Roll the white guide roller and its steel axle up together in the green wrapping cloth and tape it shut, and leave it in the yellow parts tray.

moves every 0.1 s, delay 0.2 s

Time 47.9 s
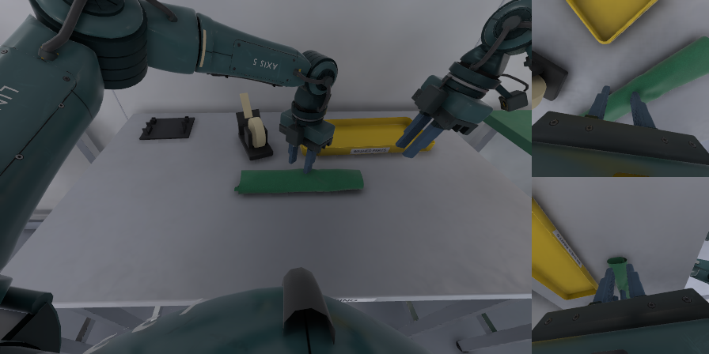C546 R573571340474597500501500400022e621527274 L522590351500600499568500427037e459513317 E508545

hold
hold
hold
L498502487500498500500
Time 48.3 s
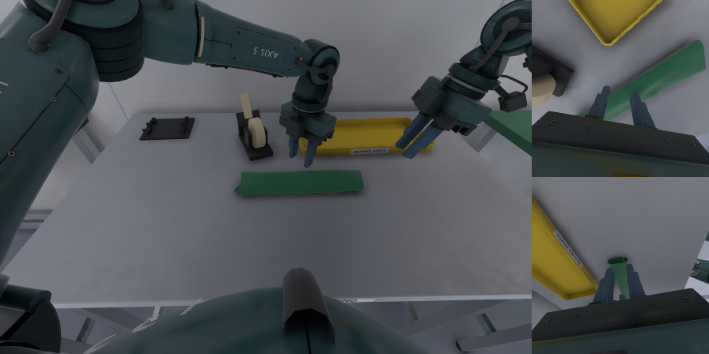C546 R573571340474597500501500400022e621527274 L522586351500600500568500427037e459511316 E508545

L495503475500496500500
L493503470500494500500
L493504472500494500500
L496510484
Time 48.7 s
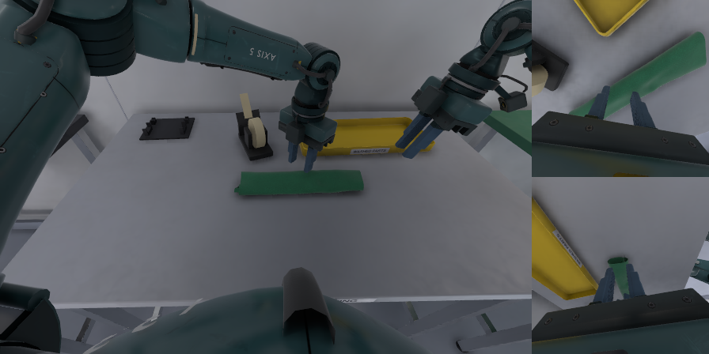C546 R573571340474597500501500400022e621527274 L521587344500600500571500430037e455507315 E508545

L499514497
L500511504
L499504508
L499503515
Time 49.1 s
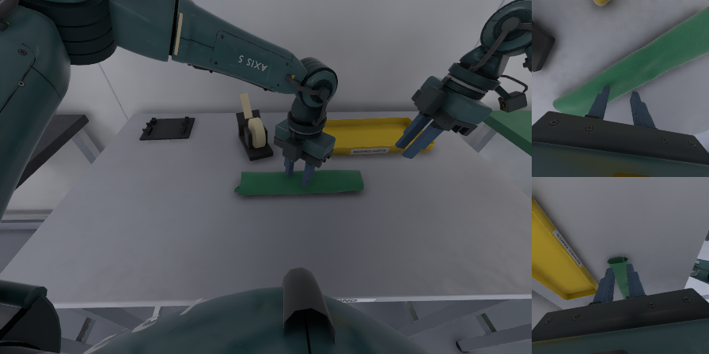C546 R573571340474597500501500400022e621527274 L519591339500600500574500433037e454507316 E508545

L499503521
L499503523
L499503524502500500500
L499501524513500500500
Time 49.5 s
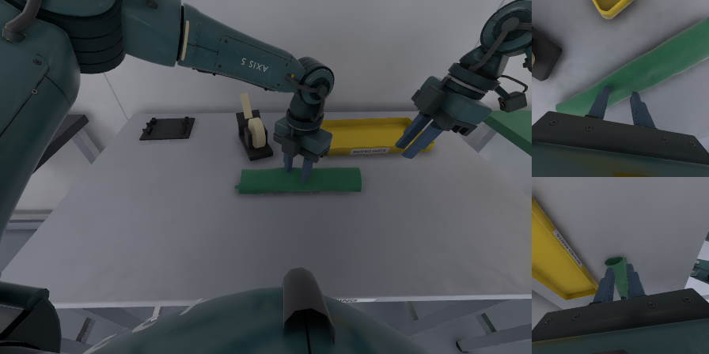C546 R573571340474597500501500400022e621527274 L519591346500600500574500433037e455511317 E508545

L498500523523500501500
L498500518518500501500
L499501511508500501500
L499503506503500501500
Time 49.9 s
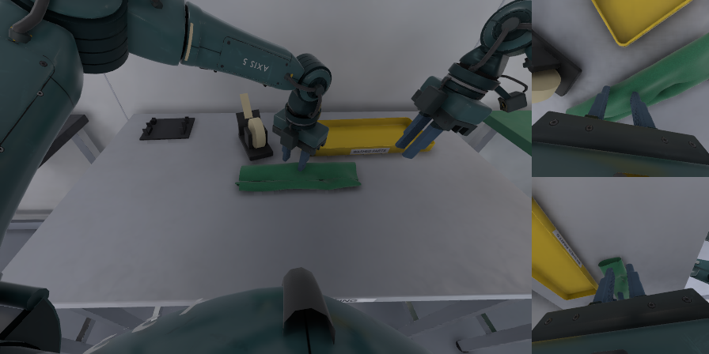C546 R573571340474597500501500400022e621527274 L519590355499598520574514434037e456507315 E508545

hold
hold
hold
hold
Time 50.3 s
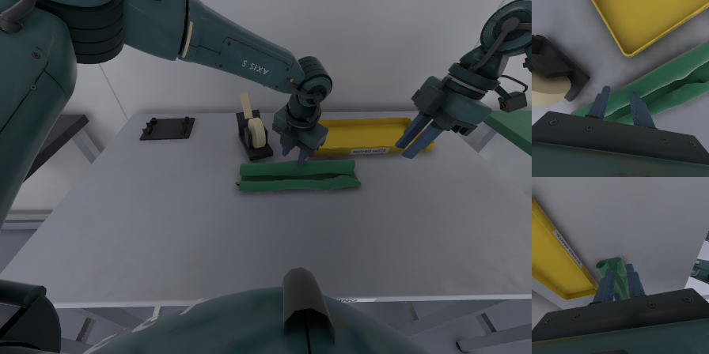C546 R573571340474597500501500400022e621527274 L518590357499597525574517435037e457506315 E508545

L500495497498506501493
L500488491496513502500
L501490481492526503500e490498500
L501498472488538504500
L500504468486543505500
